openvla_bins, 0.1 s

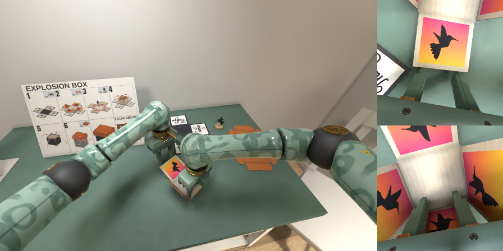R 22 217 529, 0 75 66, 70 -47 53, 40. L -93 135 608, 4 84 54, -75 38 -54, 40. Base. Camera 1326, 0 -75 -66

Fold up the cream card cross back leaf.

128 128 128 128 128 128 92 129 125 123 130 130 125 94 128 128 128
